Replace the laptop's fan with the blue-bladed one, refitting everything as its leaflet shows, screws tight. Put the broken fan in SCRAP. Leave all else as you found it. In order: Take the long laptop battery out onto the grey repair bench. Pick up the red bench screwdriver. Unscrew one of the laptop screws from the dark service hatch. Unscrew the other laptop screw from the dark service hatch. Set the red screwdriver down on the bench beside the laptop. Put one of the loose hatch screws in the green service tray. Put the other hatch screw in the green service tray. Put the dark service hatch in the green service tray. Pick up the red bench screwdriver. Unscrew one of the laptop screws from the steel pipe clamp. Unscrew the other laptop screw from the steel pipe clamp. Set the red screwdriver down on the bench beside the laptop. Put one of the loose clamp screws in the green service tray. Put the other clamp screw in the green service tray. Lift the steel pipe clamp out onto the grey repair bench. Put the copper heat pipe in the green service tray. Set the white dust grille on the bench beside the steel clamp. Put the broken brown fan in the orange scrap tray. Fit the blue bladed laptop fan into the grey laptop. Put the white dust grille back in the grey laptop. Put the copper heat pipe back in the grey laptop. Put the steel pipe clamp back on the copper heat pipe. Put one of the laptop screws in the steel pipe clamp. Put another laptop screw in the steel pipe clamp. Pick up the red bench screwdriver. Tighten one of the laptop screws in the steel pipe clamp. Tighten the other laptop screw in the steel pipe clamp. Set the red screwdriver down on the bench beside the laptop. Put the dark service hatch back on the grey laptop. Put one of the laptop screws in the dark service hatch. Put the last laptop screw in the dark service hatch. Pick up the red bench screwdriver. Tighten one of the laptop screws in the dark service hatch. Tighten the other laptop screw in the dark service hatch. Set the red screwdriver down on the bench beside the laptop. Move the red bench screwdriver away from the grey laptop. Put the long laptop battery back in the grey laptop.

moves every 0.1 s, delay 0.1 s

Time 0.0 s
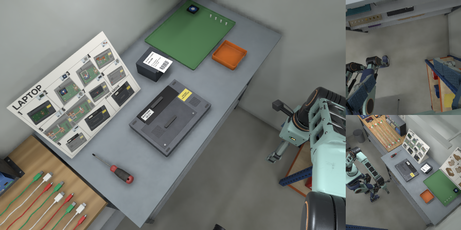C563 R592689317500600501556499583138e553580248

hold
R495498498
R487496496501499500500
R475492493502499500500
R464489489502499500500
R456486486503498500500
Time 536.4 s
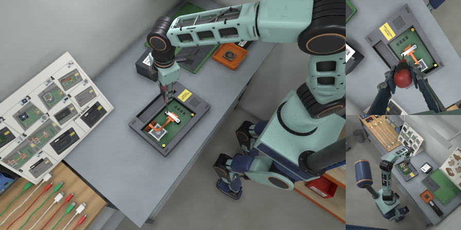C563 R494677361500600500547500412031e572575334

R500495500500496500500
R500494500500476500500
R500497499500454500500
R501499499500444500500
R501500500500443499500
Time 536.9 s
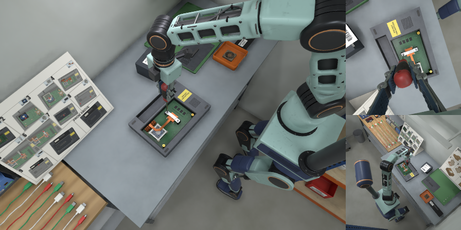C563 R494675361500600500575501434031e573575336

R501500500499443499500
R501500500499442500500
R501499500499443500500
R501499500500443500500
R501500501500442500500
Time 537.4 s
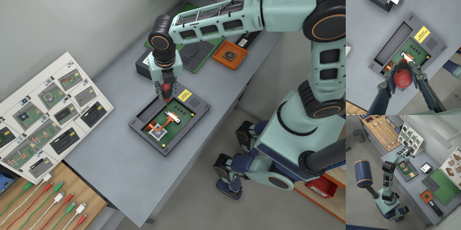C563 R494675361500600500594500535031e574574342

R501500501500442500500
R501500501500442499500
R501500501500444499500e501500505
R500500501499443500500
R500499501499443500500
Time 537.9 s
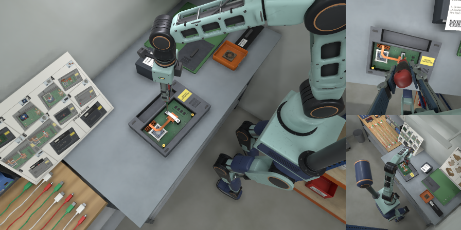C563 R495675361500600501513499599031e575573346

R500499502500443500500
R499500501500442500500
R499500500500443500500
R499500500500442500500
R499500501500442500500
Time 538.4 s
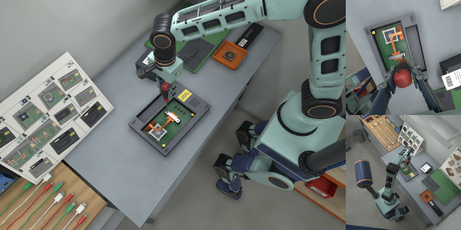C563 R494675361500600500419500559031e576573351

R499500501500442500500
R499500500500442500500
R499500500500447500500
R499503500500467500500
R500506500500492500500
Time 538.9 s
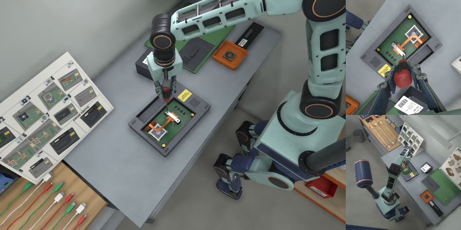C563 R494676362500600500409500458031e576574356

R501505500500522500500
R500502500500545500500
R501501500500556500500
R501501499501558500500
R501501499501559500500e499499486
